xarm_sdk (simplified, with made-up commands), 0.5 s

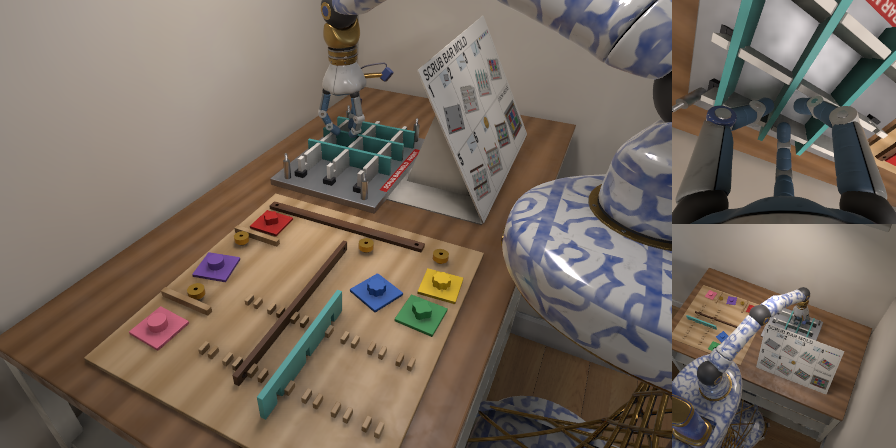R 634 -236 69, -4 -3 -100, 0 100 -3, 28, tips 0 -22 147, 19 11 146, -19 11 146. Base. Camera 170 639 522, 40 -70 -59, -87 -48 -2
arm.set_servo_cartesian([634.2, -235.6, 69.4, -178.1, -2.3, -179.8])
arm.set_gripper_position(167)
arm.move_thumb(0.0, -22.1, 146.8)
arm.move_index(18.7, 10.7, 146.2)
arm.move_middle(-19.4, 10.9, 146.2)
base.move(0.0, 0.0, 0.0)

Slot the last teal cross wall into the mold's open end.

arm.set_servo_cartesian([602.9, -153.7, 98.5, -178.2, -1.5, -192.5])
arm.set_gripper_position(166)
arm.move_thumb(0.0, -22.0, 146.8)
arm.move_index(18.4, 10.9, 146.2)
arm.move_middle(-19.6, 10.9, 146.1)
base.move(-0.1, 0.0, 0.0)
